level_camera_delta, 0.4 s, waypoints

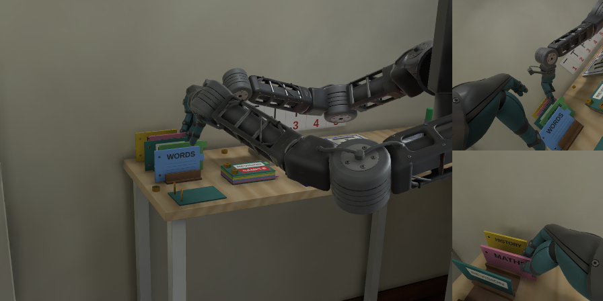R -109 463 1583, -46 87 -20, -41 0 91, 2, tips 15 36 125, 25 54 127, 6 53 126, -10 40 66. L -71 350 1331, -33 76 56, 1 60 -80, 96, tips 15 12 123, 23 -106 124, 6 -106 125, -10 -40 66. Base. Camera 541, 0 30 95, 100 -2 0

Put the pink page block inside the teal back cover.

R500482499500500500498t502514495i498495497m500496497r500500497 L499490487520491493500t500500500i499500500m500500500r500500500 B500500500
